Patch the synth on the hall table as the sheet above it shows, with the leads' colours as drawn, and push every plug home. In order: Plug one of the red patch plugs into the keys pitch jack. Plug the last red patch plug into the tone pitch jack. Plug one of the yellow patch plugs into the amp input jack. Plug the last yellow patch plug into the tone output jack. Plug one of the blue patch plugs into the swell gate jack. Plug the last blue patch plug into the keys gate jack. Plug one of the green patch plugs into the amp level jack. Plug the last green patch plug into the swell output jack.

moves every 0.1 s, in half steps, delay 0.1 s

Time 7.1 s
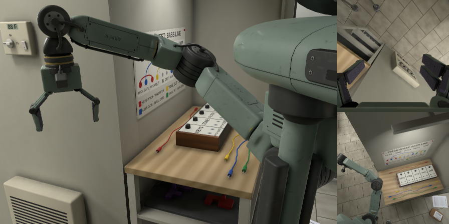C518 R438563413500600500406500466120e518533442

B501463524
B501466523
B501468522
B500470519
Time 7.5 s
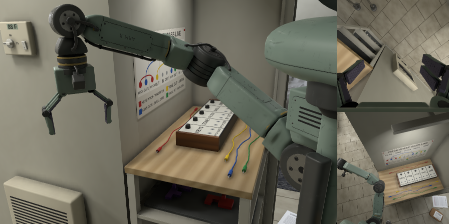C518 R447563409500600500409500459120e524533442

B500474516
B500477514
B501482512
B500486510
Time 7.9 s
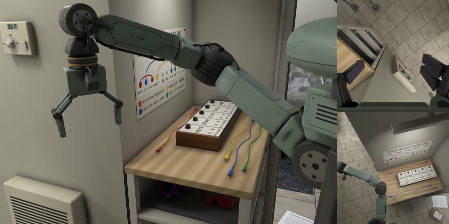C518 R453563405500600500411500455120e529533443

B500489507
B500493504
hold
B501498501
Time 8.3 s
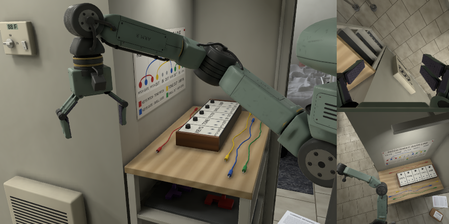C518 R456563404500600500412500453120e531533444

B502496501
B503492501
B504489501
B506485501
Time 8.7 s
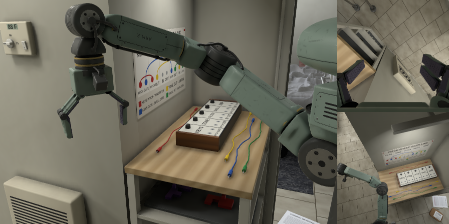C518 R457563405500600500412500452120e532533445

B508482501
B509479501
B510477502
B511473502
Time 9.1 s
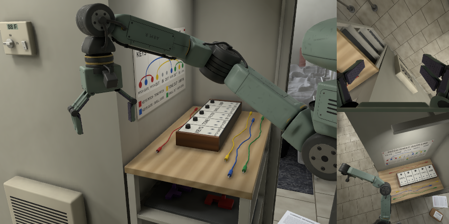C518 R462563411500600500412500452120e536533451

B513470502
B514468502
B515466503
B516463503
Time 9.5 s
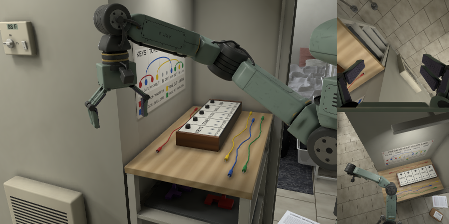C518 R469563420500600500412500452120e544533460

B516462503
B517460503
B518458503
B519457503
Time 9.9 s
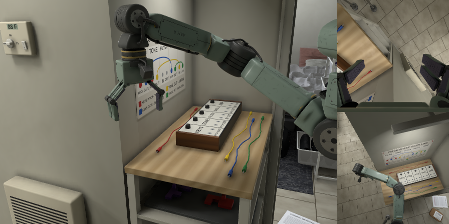C518 R479563432500600500413500451120e554533473

B520454503
B520454504
B520454504
B520453504
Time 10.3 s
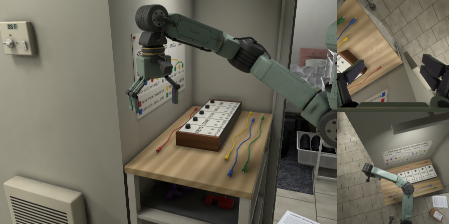C518 R491563447500600500413500450120e565533488

B520453503
B521452503
B520454503
B520453504
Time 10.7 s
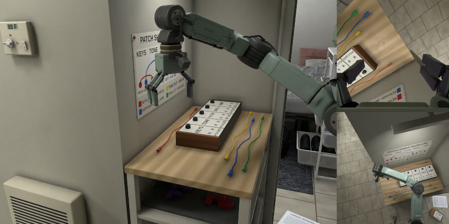C518 R503563462500600500414500449120e576533505

B520454504
B520454504
B519456503
B518458503
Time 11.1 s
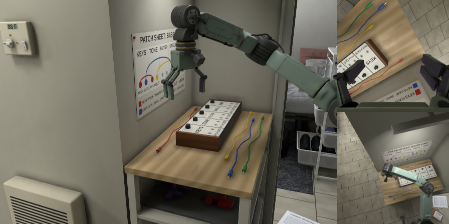C518 R515563478500600500414500448120e588533521

B517460503
B517461503
B516463503
B515465502
